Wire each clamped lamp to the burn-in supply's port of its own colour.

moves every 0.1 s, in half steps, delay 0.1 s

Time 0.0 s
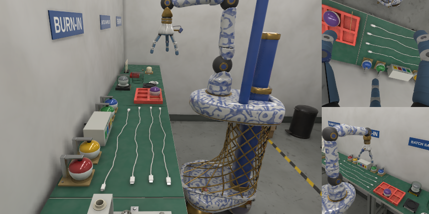C522 R509545574499600501483500401142t500418647i571541647m429541647e590478569

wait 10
R500496500t500506500i495497500m505497500
R500492500t500512500i490494500m510494500
Rt500511500i490494500m510494500
Rt500509499i491495499m509495499
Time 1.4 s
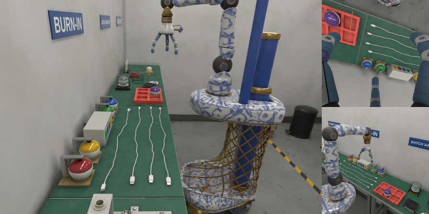C522 R509544574499600501483500401130t500427647i563537647m437537647e590478569

Rt500506500i491495500m509495500
Rt500505500i490495500m510495500
Rt500506500i490494500m510494500
Rt500507500i490494500m510494500
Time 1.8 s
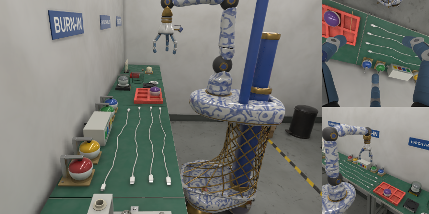C522 R509544574499600501483500401111t500434647i554531647m446531647e590478569

Rt500508500i490494500m510494500
Rt500508500i490494500m510494500
R500496500t500508500i490494500m510494500
R500486500t500508500i490494500m510494500e500488500
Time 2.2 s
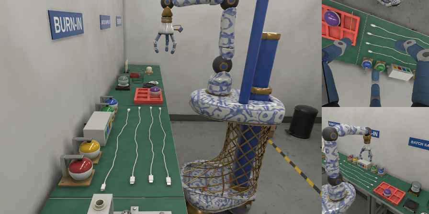C522 R509544574500600501483500401083t500445647i541523647m459523647e590478569

R500470500t500509500i489494500m511494500e500470500
R500458500t500510500i489494500m511494500e500458500
R500452500t500512500i489494500m511494500e500456500
R500452500t500512500i489494500m511494500e500456500
